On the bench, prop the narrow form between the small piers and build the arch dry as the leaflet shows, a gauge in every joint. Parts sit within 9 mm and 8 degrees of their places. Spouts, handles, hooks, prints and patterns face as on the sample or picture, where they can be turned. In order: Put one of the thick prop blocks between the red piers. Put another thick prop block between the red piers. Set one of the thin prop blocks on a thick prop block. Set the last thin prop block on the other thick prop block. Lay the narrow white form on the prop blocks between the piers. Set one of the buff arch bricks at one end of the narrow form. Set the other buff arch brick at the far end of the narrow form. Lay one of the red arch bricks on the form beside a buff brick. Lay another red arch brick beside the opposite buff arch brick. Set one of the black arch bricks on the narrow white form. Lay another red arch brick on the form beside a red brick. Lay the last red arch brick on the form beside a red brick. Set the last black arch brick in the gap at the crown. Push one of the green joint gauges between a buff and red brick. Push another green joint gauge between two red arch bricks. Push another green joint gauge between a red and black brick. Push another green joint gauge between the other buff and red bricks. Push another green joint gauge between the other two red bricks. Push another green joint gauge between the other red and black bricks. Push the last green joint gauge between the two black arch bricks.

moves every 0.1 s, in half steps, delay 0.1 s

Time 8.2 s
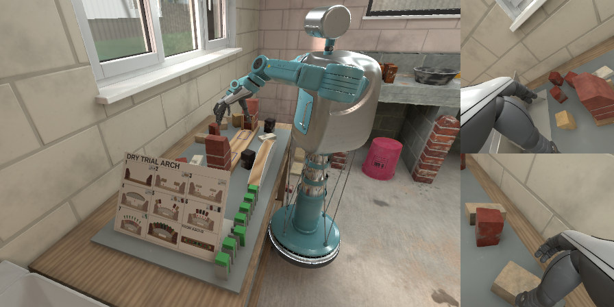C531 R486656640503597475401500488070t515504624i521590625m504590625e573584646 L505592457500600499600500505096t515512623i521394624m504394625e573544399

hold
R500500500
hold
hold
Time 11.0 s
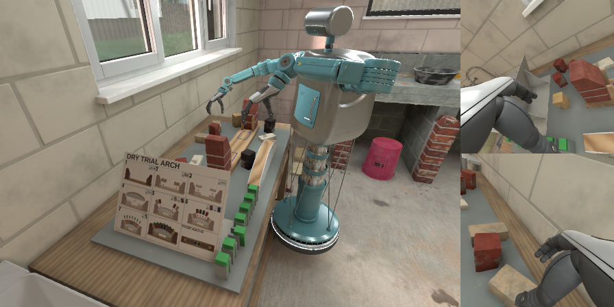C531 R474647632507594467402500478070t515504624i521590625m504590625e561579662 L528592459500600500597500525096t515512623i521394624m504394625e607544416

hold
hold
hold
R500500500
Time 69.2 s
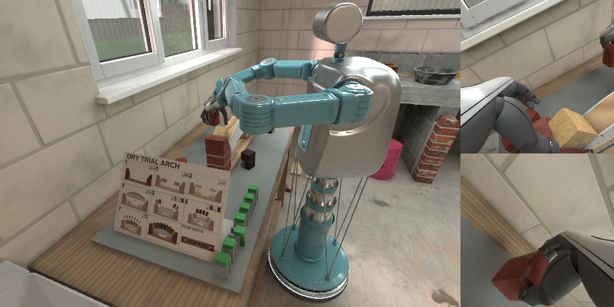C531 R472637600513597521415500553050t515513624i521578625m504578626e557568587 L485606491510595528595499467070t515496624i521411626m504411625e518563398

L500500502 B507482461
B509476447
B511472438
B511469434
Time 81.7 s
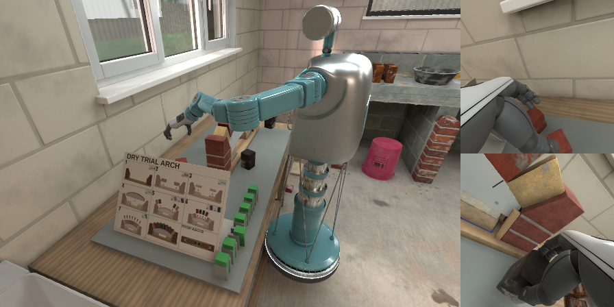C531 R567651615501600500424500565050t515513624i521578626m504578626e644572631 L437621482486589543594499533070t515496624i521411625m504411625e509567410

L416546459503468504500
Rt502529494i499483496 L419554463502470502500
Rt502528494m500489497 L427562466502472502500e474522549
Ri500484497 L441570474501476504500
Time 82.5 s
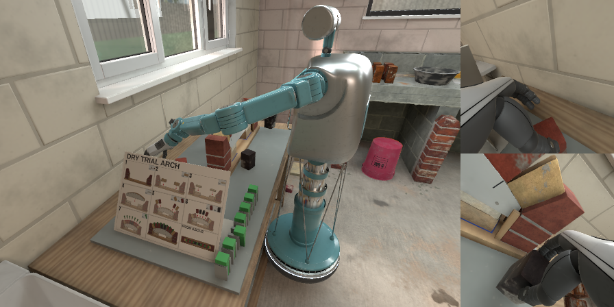C531 R567651615501600500424500565050t515513624i521578625m504578626e643572631 L413645471471588537579500561070t515496624i521411625m504411625e502578426

L500506500
hold
hold
L502514500502498502500
L502532502
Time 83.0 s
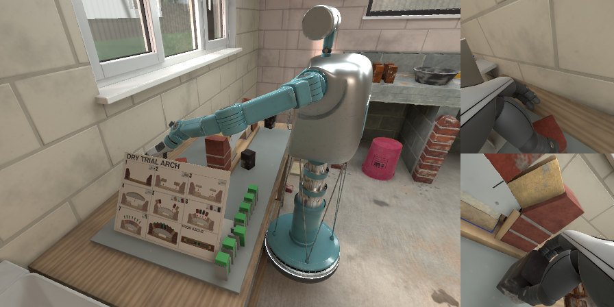C531 R567651615500600500424500565050t515513624i521578625m504578626e643571631 L413647471470588538578500562070t515496624i521411625m504411625e502579427

L502550502
L500560502t500497500i500503500m500503500
L500554500500498500500t500491500i500509500m500508500
L502538500t500488500i500512500m500512500e497514519
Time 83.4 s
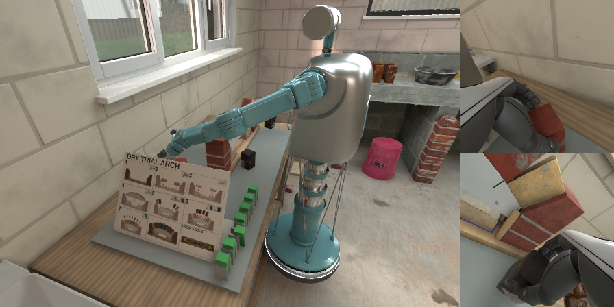C531 R567651615501600500424500565050t515513624i521578625m504578626e643572632 L413658471470587538578500563065t515493624i521414625m504414625e502585431

Rt501530493i500482496 L502520500t500488500i500512500m500512500
Lt500497500i500502500m500501500
R500496500 Lt501483498i500509499m500503499
Lt502467492i499519496m501508497
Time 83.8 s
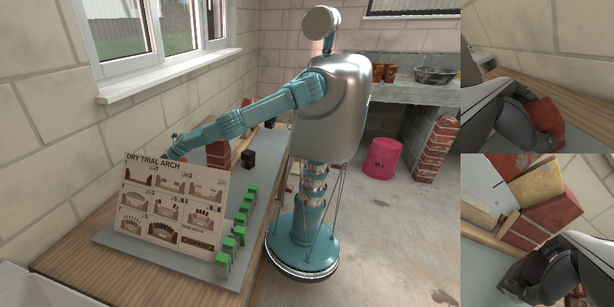C531 R567651615500600500424500565050t515513624i521578625m504578626e644572632 L413661471469587538578500563053t515487624i521420625m504419625e501586433

Lt503460489i499524495m501512497
Lt503462489
Lt503460487i499528493m500516496
Lt503460488
Lt503462489i499527494m500515497
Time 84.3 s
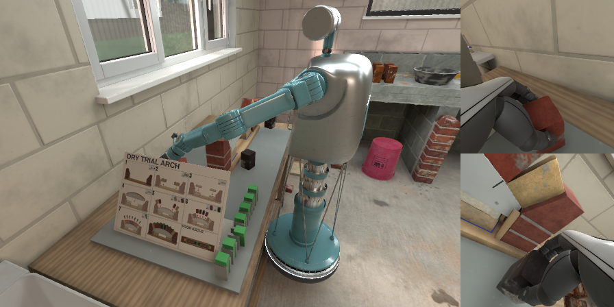C531 R567651615500600500424500565050t514513624i521578625m504578626e644572632 L414661471469587538578500563050t515485624i521421625m504420625e501586433

L498498498t502464490i500525495m501514497
L498486500t502466491i500523495m501512497
L500468502500502500500t502469492i500521496m500511498
L501444506500506500500t503471493i499519496
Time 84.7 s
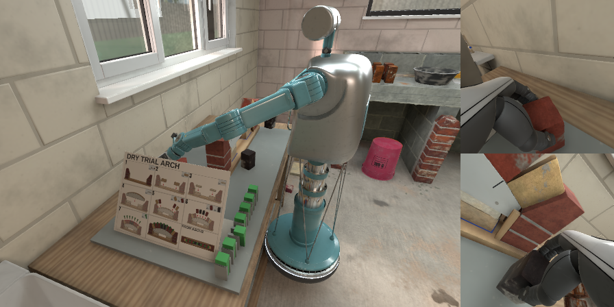C531 R567651615501600500424500565050t515513624i521578625m504578626e644572632 L413658471470588538578500563050t514485624i522421625m504420625e501584431

L505428507498508500500t503473494i499518497m500511498
L506438509498510500500m500510498
L506458509500508498500t503474495i499517497
L503480506
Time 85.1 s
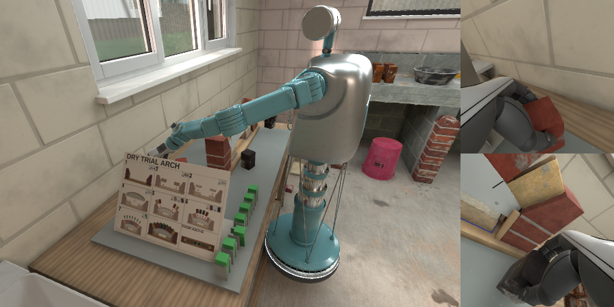C531 R567651615501600500424500565050t514513624i521578625m504578626e644572631 L415647473473588538582500558051t514486624i521421625m504420626e502579426

Rt502529494 L502490502500502500500
Lt503472494i500518497
Lt503470493i500519496m501511497
L500494500t504468492i500521496m501512497
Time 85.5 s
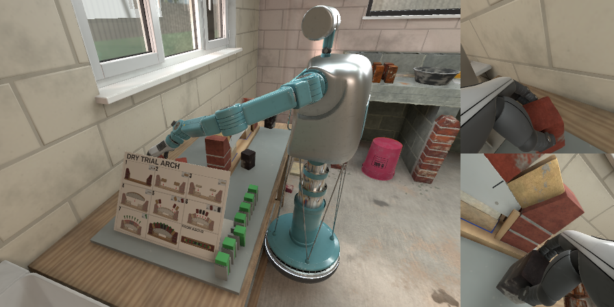C531 R567651615501600500424500565050t515513624i521578625m504578626e644572632 L415646474473588538582500557050t514486624i521421625m503420625e502578426

L502480502t504467492
L508460509500502500500i499521496
L522440523500506500500
L537430538498510498500e503466481
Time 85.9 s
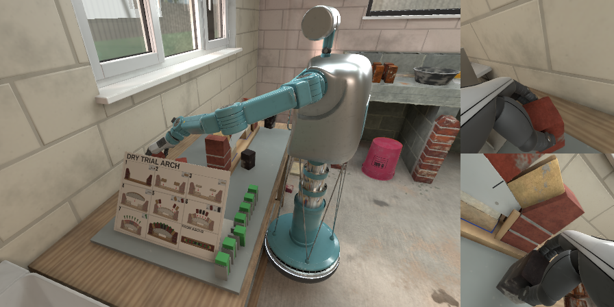C531 R567651615501600500424500565050t515513624i521578625m504578626e644572632 L417639476474588539583500555050t514486624i521421625m504420625e502576424

L549430552498512498500e502468486
L559436561498512498500e501476492
L562444569498514498500e498478498
L563448571498516498500
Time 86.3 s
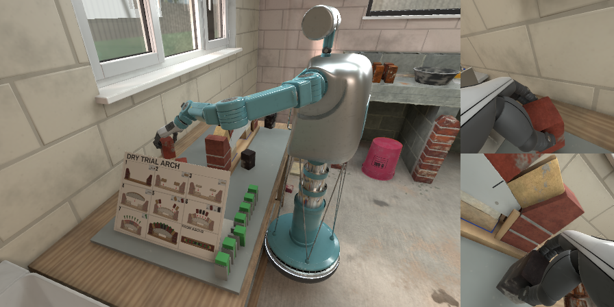C531 R567651615501600500424500565050t515513624i521578625m504578626e644572632 L429626489478589539588501548050t515486624i520421625m504420625e502570422

L567454572497518496500
L567454574497518496500t504468492
L567456574498518498500
L567458574498520498500e487484531
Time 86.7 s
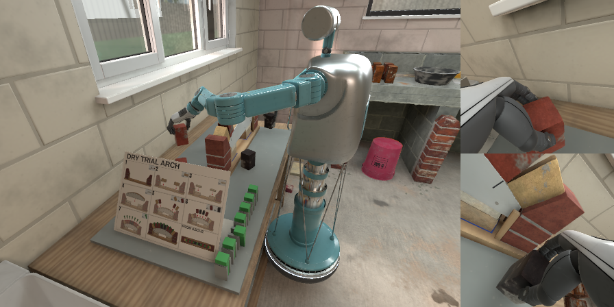C531 R567651615501600500424500565050t515513624i521578625m504578626e644572632 L443617504485591540593500536050t515486624i520421625m504420625e500568426

L567460574496520499500e486482535
L567460574496520499500e485482543
L567460574498522498500e486484547
L567460574498522498500e486482551
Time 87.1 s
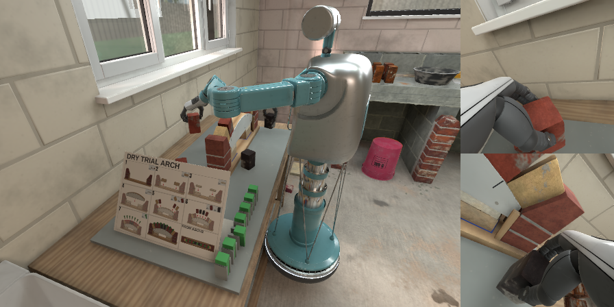C531 R567651615501600500424500565050t515513624i521578625m504578626e644572632 L458609520492592539598500521050t515486624i520421625m504420625e497564434

L567460574496522499500e487480555
L567458574496522499500e490478559
L567458574496520499500e492476560
L569460573496520499500e495476564
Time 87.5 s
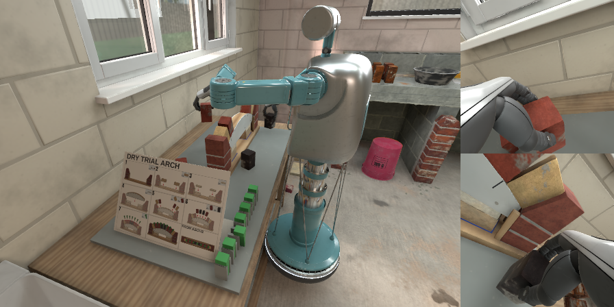C531 R567651615501600500424500565050t515513624i521578625m504578626e644571631 L473601536498593536600500505050t515486624i520421625m504420625e495560447

L567460574496520499500e498478569
L567460574496520499500t503469493i500520496e502474571
L567458574496520501500e506472574
L569458573498520500500e510476573
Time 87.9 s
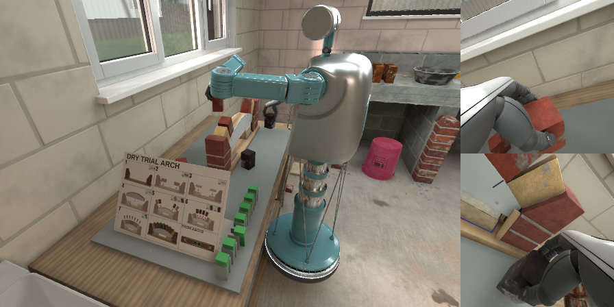C531 R567651615501600500424500565050t515513624i521578625m504578626e644572631 L487593552503594533600500491050t515486624i521421625m504420625e495554462

L569460573498520500500e514478573
L567460574498518500500e521474576
L569462573496516501500e527472579
L571466573498514500500e534472581
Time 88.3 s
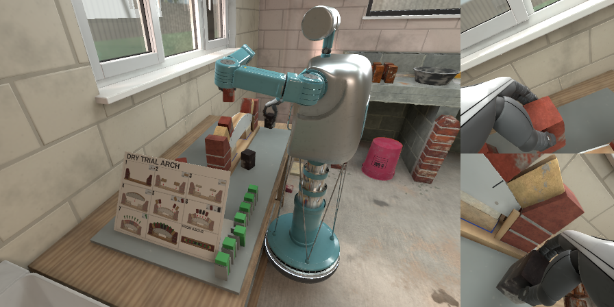C531 R567651615500600500424500565050t515513624i521578625m504578626e644571631 L502585568508595530597499477050t515486624i521421625m504420625e500549479

Rt503529494i499482497 L572476575498514500500e538482579
L569484573498512500500e541488576
L561502559498510500500t502470493m500511497e537496563
L547524539500508500500e523512541
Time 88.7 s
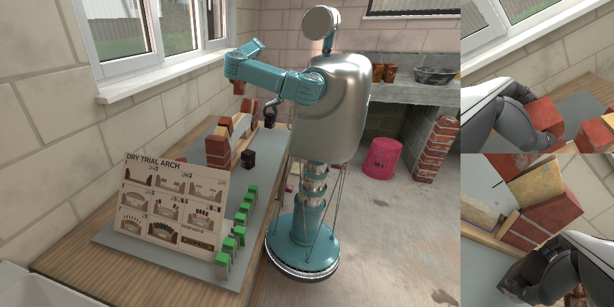C531 R567651615501600500424500565050t516513624i520578625m504578626e644572632 L517583584510596527595499469050t515486624i521421625m504420625e508546495

L523552514e505528517
L503570495e492536499
L496564487500502500500e488530492
L498544488
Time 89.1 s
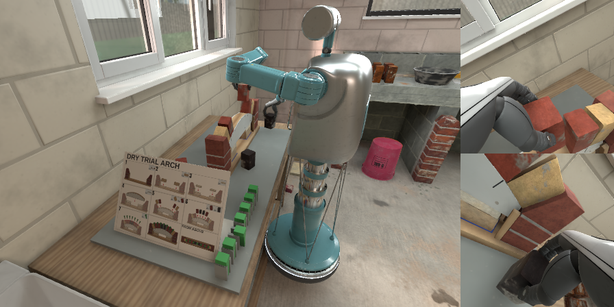C531 R567651615501600500424500565050t516513624i520578625m504578626e644572632 L520597585511596527594499466050t515486624i521421625m503420625e508553496

L499520492
hold
hold
hold
hold
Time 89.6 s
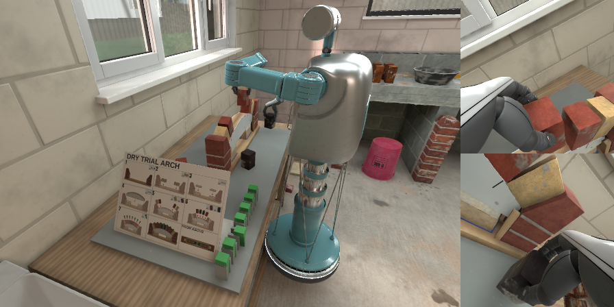C531 R567651615501600500424500565050t516513624i520578625m504578626e644571631 L520600584511596527594499466050t515486624i521421625m503420625e507555495

hold
L502494498
Rt501529494i500482497
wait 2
L499508496498498502500
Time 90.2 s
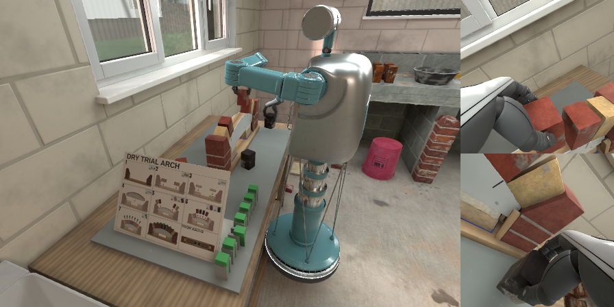C531 R567651615501600500424500565050t515513624i521578626m504578626e644571631 L520599584511596527594499466050t515486624i521421625m503420625e507555495

L497522494496498503500
L498536490496500503500
L496542489
Rt500528494 L496538490
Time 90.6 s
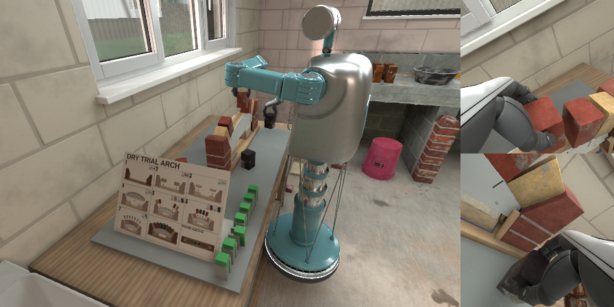C531 R567651615501600500424500565050t515513624i521578626m504578626e644571631 L519606582509596525594500467050t515486624i521421625m503420625e506558495

L497526492
L499516494498500500500
L499514496t502477496i500515498m500508499
Lt501492499i500505499m500503499
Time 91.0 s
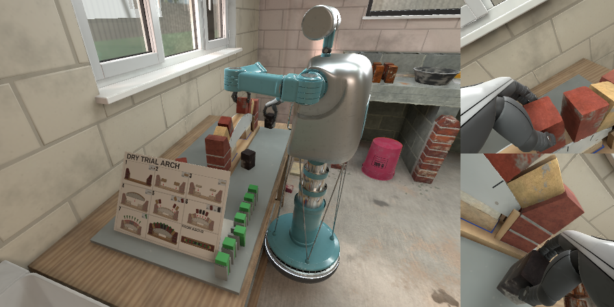C531 R567651615501600500424500565050t514513624i521578626m504578626e644571631 L518612581509597524594500467050t515486624i521421625m503420625e506561495

R500494500 Lt500501500i500499500m500499500
R500478500 L502500500500500500500t500501500i500499500m500499500
R500454498500498500500 Lt500501500i500498500m500498500
R499424496500496502500 Lt500501500i500498500m500497500
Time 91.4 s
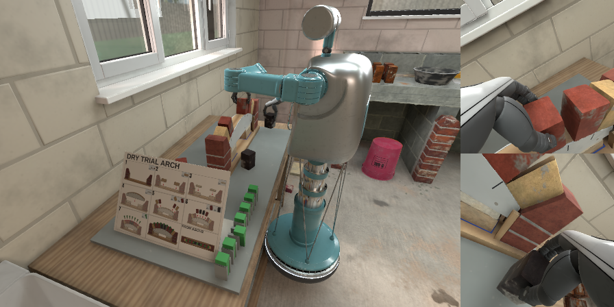C531 R567648615501600500424500565050t514513624i521578626m504578626e645570631 L518612581508597525594500467055t515489624i521419625m503419625e506561495

R497402494498494502500 L500496500t500506500i500494500m500494500
R496390490498492500500 L501480504t500510500i500490500m500491500
R493386485498490500500 L503460508t500507500i500493500m501494500e505474507
R490386479498490500500 L504432510500502500500i500497500e507456507
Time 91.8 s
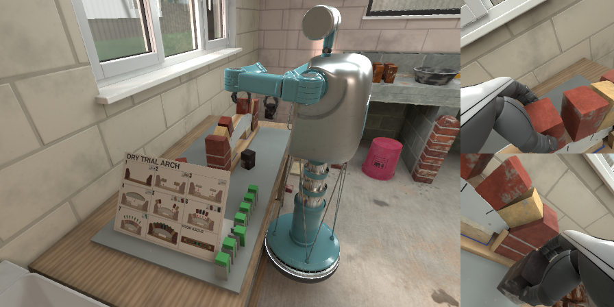C531 R566628613500600499421500561050t514513624i521578626m504578626e651564631 L519609582509597524594500467069t515495625i521412626m503412626e507559495

R489388471500490500500 L499410508498506500500
R483394458500488500500t502527495i500483497 L485414492498508500500t500499500
R477402445498488502500 L466434469498510502500
R470418430498488502500 L444466443496514503500
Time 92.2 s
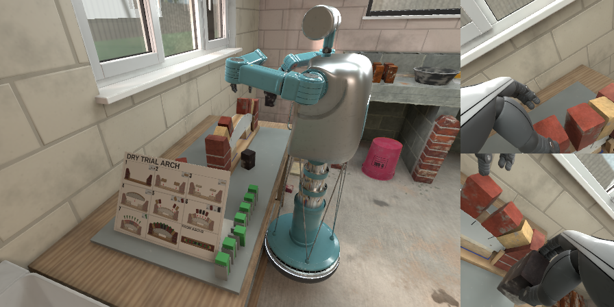C531 R563605606499600498416500554050t514513624i521578626m504578626e646557631 L517592582509597523593500463071t515496624i521411625m504410625e505550492

R464434417498488500500e417444502 L433496426496518503500e458500408
R452446411498488500500t503529494e400436495 L429520419496518501500
R443450414498488500500e397444489 L431532416494520503500
R434452422496488501500e397454479 L434540420494522503500
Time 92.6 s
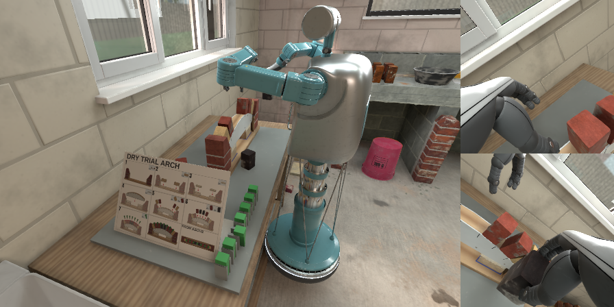C531 R554591588498600497412500547050t514513624i521578626m504578626e626545631 L503592566510598519587500451071t515496624i521411625m504410625e497552471

R424452432496488503500e402460470 L434542422494524503500
R413452444498488502500e409466467 L434542420494524503500
R407454455498488502500e416472461 L434544420495524505500
R402460462498490502500e425480462 L434542420495526505500
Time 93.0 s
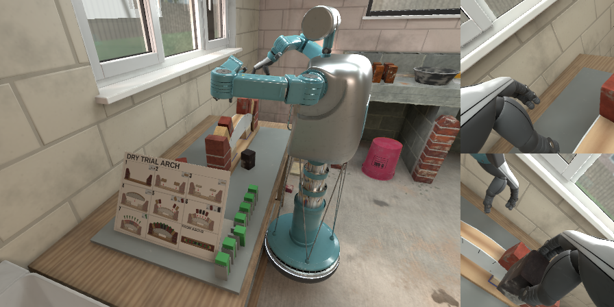C531 R537582574498600495408500538050t514513624i521578626m504578626e605538623 L488601548511599513577500436071t515496624i521411625m504410625e495558450

R401472468498492502500e426488458 L434542420495526505500
R408496473498492502500e435504464 L434542420495526505500
R425526478498494502500e446514471 L436544420495526507500
R455562485 L436542422495526507500
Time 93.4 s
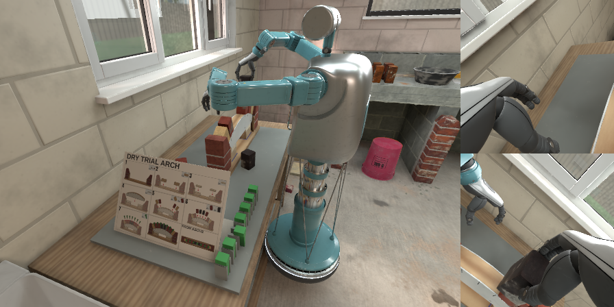C531 R517579567498600494405500532050t514513624i521578626m504578626e591538615 L474611531509599508563500423071t515496624i521411625m504410625e497563434

R478582492500498502500 L436540422495526507500
R495576497 L436542420495526507500
R500554498 L436544420497526507500
R502526500 L436546420497524507500
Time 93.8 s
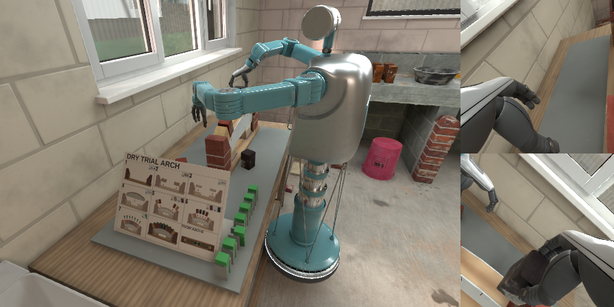C531 R512594565498600494405500531050t514513624i521578626m504578626e587546615 L460620514506600504547500412071t515496624i521411625m504410625e500567425

L436548422497522507500
Rt503530493i499482496 L439554425497520507500
R500496500 L443562428497518507500
L451572437497516505500
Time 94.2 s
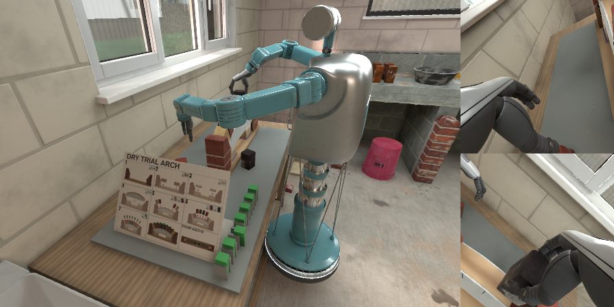C531 R513597565497600494405500531050t514513624i521578626m504578626e587547615 L446631497502600502533501406071t515496624i521411625m504410625e501573424

L459576450499514504500
L475566470499510504500e496526525
Rt503529494 L489548486498506502500
L497524494
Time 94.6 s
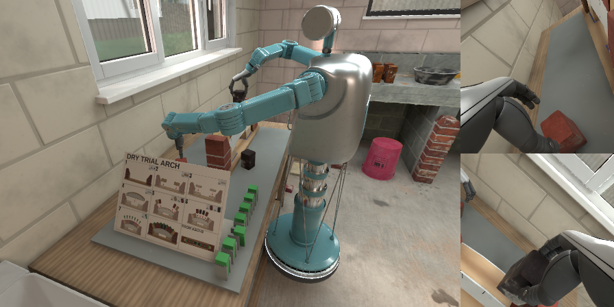C531 R512597565498600494405500531050t515513624i520578626m504578626e587547615 L439646489500600501525501403071t515496624i521411625m504410625e501580430

hold
hold
Rt502528495i500483497m501489498
R500500500 L500502502
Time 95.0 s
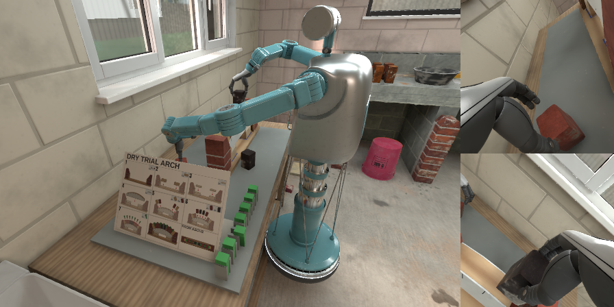C531 R512597565498600494405500531050t516513624i520578626m504578626e587547615 L438648488500600501524501403071t515496624i521411625m504410625e501580430

R500510500498498500500 L500512502
R500522500 L500526502
R500536500e498516502 L500542502498498502500
R499544496498498500500e496518501 L500552502t500498500i500502500m500503500
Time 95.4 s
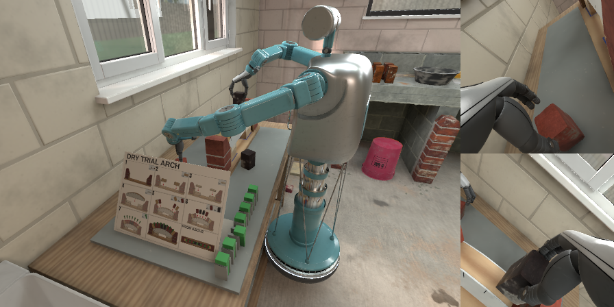C531 R512601565497600493405500531050t515513625i521578626m505578626e587549616 L438652488500600500524500403071t515496624i521411625m504410625e501583432

R499538496 L502548502t500492500i500508500m500508500
R500526498 L502534500500500500500t500489500i500512500m500512500
R500516498t501529494 L500516500t500489500i500512500m500512500
R502514498t501522496i500487498m500492498 Lt500491500i500505500m500505500
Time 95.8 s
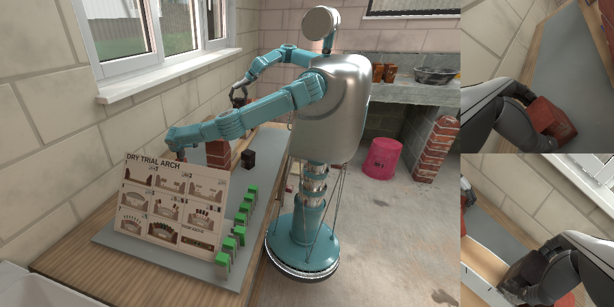C531 R512609565498600492404500530050t515513625i521578626m505578626e586553616 L439661489499600500525500403054t515488625i521419626m504419626e501587435

Rt500508499i500496499m500497499 Lt501492499i500504499m500502499
Rt500499500i500501500m500501500 Lt502476496i500514498m500506498
R500500502t500499500i500501500m500501500 Lt503463490i499524495m500513497
Rt500498500i500502500m500502500 Lt503462489i499525494m500514496
